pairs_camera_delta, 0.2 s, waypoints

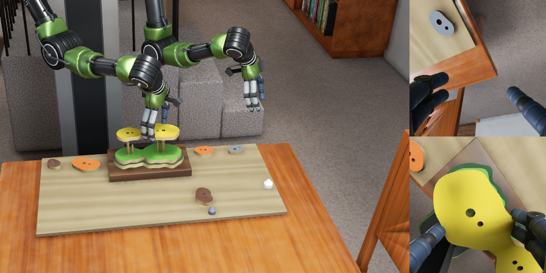R -146 -24 1800, -4 85 53, -39 48 -79, 78, tips 0 -48 145, 12 47 147, -12 47 147. L 174 -115 1932, 24 89 38, 34 -45 83, 71, tips 0 44 145, 12 -43 147, -12 -43 147. Camera 1096, 4 -84 -54

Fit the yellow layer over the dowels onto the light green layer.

R: position x=-1 y=+4 z=+3 rotation rx=+0.5 ry=-0.1 rz=+0.3 grip=-15 thumb thumb_x=+0 thumb_y=+19 thumb_z=-2 index index_x=+0 index_y=-17 index_z=-1 middle middle_x=+0 middle_y=-17 middle_z=-1 | L: position x=+0 y=+0 z=+0 rotation rx=-0.1 ry=-0.1 rz=-0.1 grip=+1 thumb thumb_x=+0 thumb_y=+0 thumb_z=+0 index index_x=+0 index_y=+0 index_z=+0 middle middle_x=+0 middle_y=+0 middle_z=+0
